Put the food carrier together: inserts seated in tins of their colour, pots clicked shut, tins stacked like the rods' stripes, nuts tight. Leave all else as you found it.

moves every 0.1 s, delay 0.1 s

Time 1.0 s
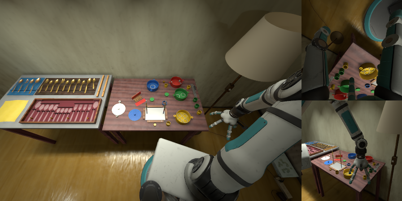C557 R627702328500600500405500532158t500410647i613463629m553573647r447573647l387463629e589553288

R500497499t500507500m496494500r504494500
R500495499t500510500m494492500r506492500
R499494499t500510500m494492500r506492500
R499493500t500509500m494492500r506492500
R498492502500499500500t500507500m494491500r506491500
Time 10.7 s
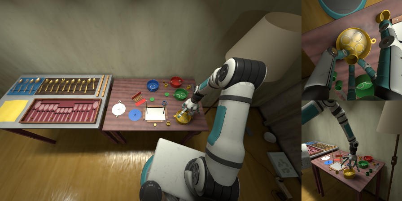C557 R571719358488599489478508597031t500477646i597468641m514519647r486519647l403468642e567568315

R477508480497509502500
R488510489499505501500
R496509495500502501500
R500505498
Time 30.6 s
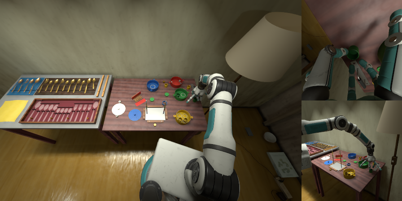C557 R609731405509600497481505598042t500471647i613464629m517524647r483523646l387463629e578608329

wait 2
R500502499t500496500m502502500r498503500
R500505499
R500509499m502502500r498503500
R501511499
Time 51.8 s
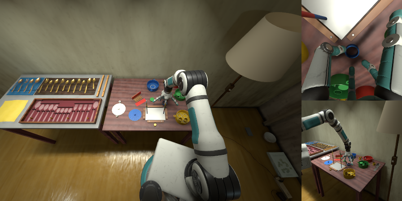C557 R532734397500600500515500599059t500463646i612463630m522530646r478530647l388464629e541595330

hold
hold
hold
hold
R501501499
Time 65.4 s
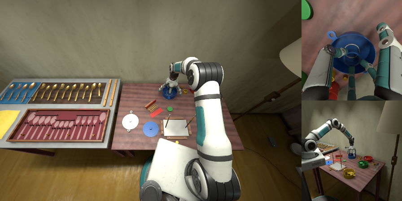C557 R540705406500600500522500597044t500470646i593469643m519525646r483524647l406469643e546581325

R501515498
R501511498
R501506499
R500502499
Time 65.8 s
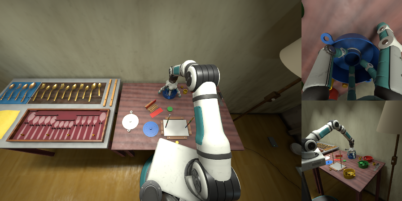C557 R540711406500600501522499597044t500470646i593469643m519525646r483524647l406469643e546584326

R500500499
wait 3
Rt500503499m498498499r501498499
R501500499t500501500m500499500r500499500
Rt500499500m500501500r500501500
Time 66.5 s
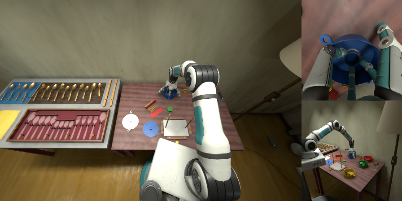C557 R540711406500600501522499597045t500470647i593469643m519525647r483524647l406469643e546584326

R501499499t500499500m501501500r500501500
R500495499t500499500m501501500r499501500
R500488499t500498500m501502500r499502500
R500478498t500498500m501502500r498502500
R501470494500499500500i504499498m501501500l497499498
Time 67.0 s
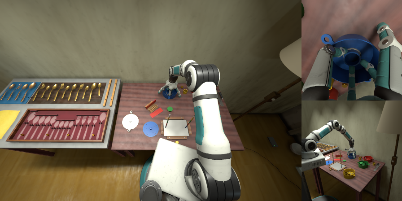C557 R540708406500600501522499597048t500468647i593469643m520526647r482526647l406469643e546581325

R500466483500495500500i510497494l489497493
R499467471500492500500i512496492m499500500l486495490
R498477460499489500500i512496492m499500500l486496490
R497489452499486500500i509497493l490497493
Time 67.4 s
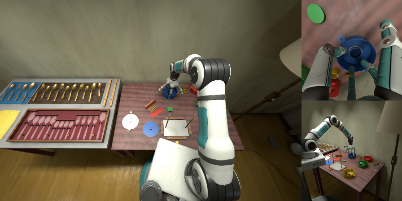C557 R540694397500600501514499599051t500467647i603466637m520527647r481527647l396466636e546566315

R497497448499485500500i507498494
R497500449500485500500i504499496l497499497
R498508452500486500500i503499497
R498517457499488500500i502499498
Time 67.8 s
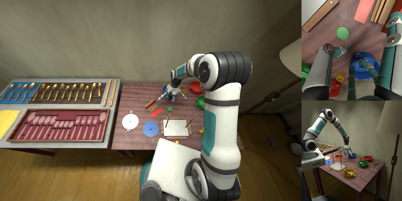C557 R538693375500600501491499600051t500467647i611464630m520527647r481527647l388464630e545555305

R499524472499493500500
R499526486499497500500
R500520494
R501512498500499500500
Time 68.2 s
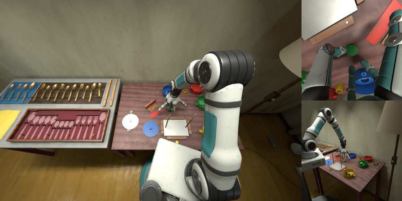C557 R538704365500600500481500598051t500467647i612463629m520527647r480527647l388464629e544558308

R501505499
hold
hold
hold
hold
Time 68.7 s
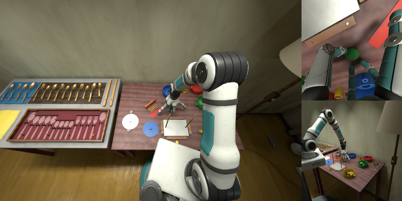C557 R538707365500600500480500598051t500467647i612463629m520527647r480527647l388464629e544559309

R500504499t500498500m501502500r498502500
R500509499
R500511499t500498500r499502500
R500511498
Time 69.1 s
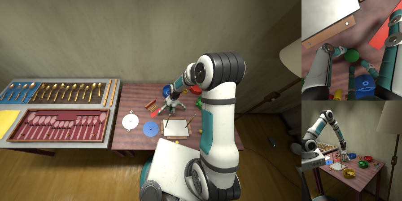C557 R538710365500600500480500598055t500465647i612463629m520529647r479529647l388464629e544561311

R500506498
hold
R501499499
hold
hold
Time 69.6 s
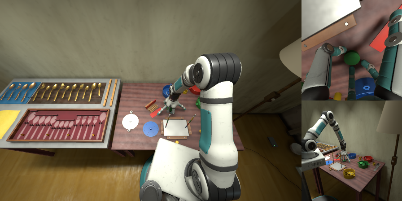C557 R538712364500600500480500598055t500464647i612463629m521529647r479529647l388464629e544562312

hold
Rt500504500m498497500r502496500
R500500499t500506500m497495500r503495500
hold
Rt500506500m497495500r504495500
Rt500505500m497496500r504495500
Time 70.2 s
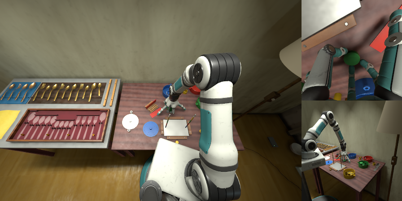C557 R538712364500600500480500598045t500470647i612463629m518525647r482525647l388464629e544562312

Rt500501500m497495500r504495500
Rt500503498i500500501m498498498r502497498l500500501
Rt500507497i497501503m497496497r503496497l503501503
Ri494502505l506502505
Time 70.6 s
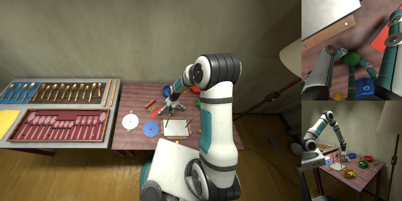C557 R538712364500600500480500598041t500471647i613463629m517523647r483523647l387463629e544562312

R501498499i494502505l506502505
R501493499i494502505l506502505
R502488500i494502505l506502505
R511483501500499501500i494502505l506502505
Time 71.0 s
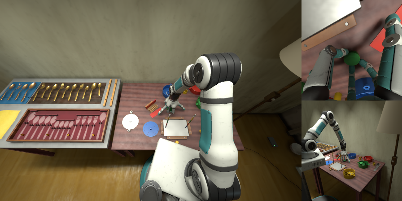C557 R538711364500600500480500598041t500472647i606465635m517523646r483523647l394466635e544560311

R522479503500496501500i494502504l506502504
R536479505500494500500i494502504r503495498l506502504
R545481507500492499500
R550483508500491500500i495502503l505502503
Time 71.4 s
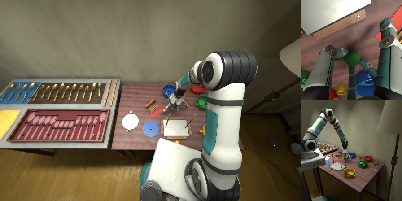C557 R550702367500600500474500596041t500472647i599468640m517523646r483523647l401468640e552556307

R551485507500491500500
R551487507500491499500
R552488508500490499500
R552490508500490500500
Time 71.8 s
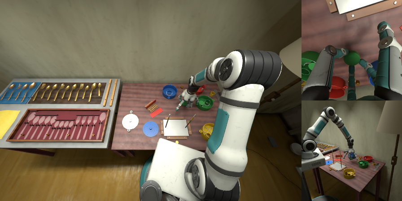C557 R572696371500600500460500592041t500472647i595469642m517523646r483523647l405470642e562556305

R552493508500491500500
R553495508501491499500
R553497508501490499500
R552499507500490499500
